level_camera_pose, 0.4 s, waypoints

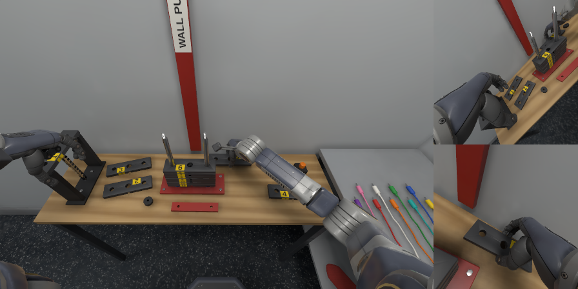R 58 623 483, -16 99 3, -1 -3 100, 49, tips 15 15 125, 24 78 125, 6 78 125, -10 41 60, -21 40 54. L -365 370 259, 1 100 0, -26 0 -97, 63, tips 15 -7 124, 24 -85 126, 6 -85 126, -10 -41 66, -21 -39 59. Base. Head 0 48. Camera 1421, 0 74 67, 100 0 0
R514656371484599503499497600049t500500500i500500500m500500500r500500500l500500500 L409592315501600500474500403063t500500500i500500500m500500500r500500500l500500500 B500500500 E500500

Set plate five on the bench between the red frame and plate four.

R514633371483599498473497596034t504539488i498480496m500480494r500501497l500501498 L409592314500600500474500403064m500499500r500500499 B499500500
